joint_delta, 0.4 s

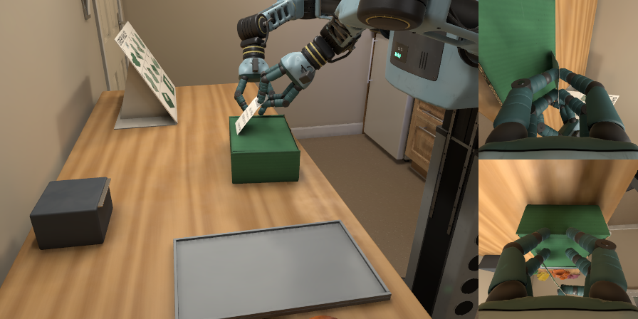R joints 99 64 -105 114 -72 58 49, 454 -159 976, 8 47 -88, -99 11 -3, 22, tips 19 -19 131, 19 19 131, -19 20 132, -19 -21 131. L joints 110 12 -107 121 -129 79 111, 452 -53 1038, 74 -15 -66, 66 -8 75, 0, tips 19 6 130, 19 -5 130, -19 -5 130, -19 6 130. Torso joints 710. Base. Camera 649 832 1322, -13 -89 -44, -99 16 -2

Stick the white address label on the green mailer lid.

R588308477407461647634483t500509498i500488497m500487496r500512497 L475477469534447530563500t500492496i500512494m500512494r500483490 B500500500
